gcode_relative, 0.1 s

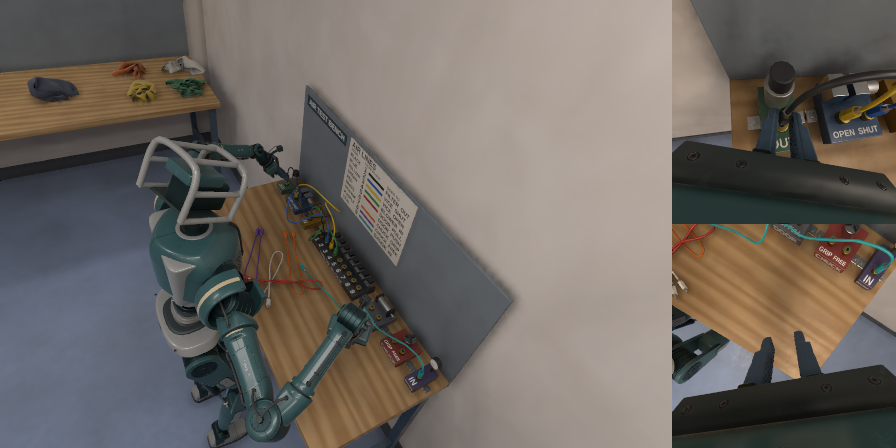R 314 -416 287, 21 19 -96, 68 -73 0, 27. L 593 536 81, 65 -24 -72, -34 -94 0, 15. Base. Camera -135 -843 1344, 44 56 -70, 85 -51 13

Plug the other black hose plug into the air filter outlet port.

T2 G91 G1 X-0.2 Y-0.1 Z-2.5 A0.0 B0.0 C0.0 S0.4
